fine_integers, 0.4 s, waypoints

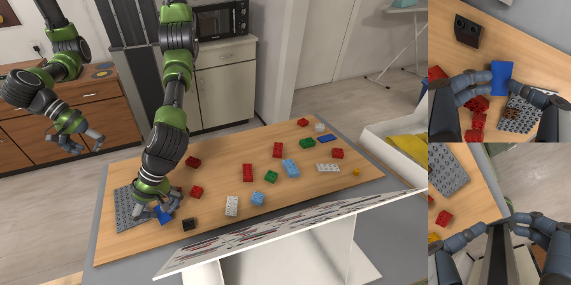R 391 -145 122, 0 0 -100, -19 -98 0, 40, tips 0 -29 130, 12 28 131, -12 28 131. L 600 82 30, 0 0 -100, 43 -90 0, 21, tips 0 19 128, 12 -19 130, -12 -19 130. Camera 941 230 547, -76 4 -64, 13 99 -9
39105,-14475,12235,-31258,2954,-6,4013,0,-2899,12962,1151,2832,13064,-1152,2816,13066,59968,8221,3022,30602,6999,14,2129,0,1916,12827,1152,-1934,12994,-1151,-1911,13016

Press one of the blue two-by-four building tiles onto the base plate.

39036,-14509,12239,-31295,2776,36,4021,0,-2881,12982,1151,2812,13088,-1151,2825,13089,58023,3006,3934,30820,4419,5,641,0,1603,12710,1152,-1675,12893,-1152,-1533,12890
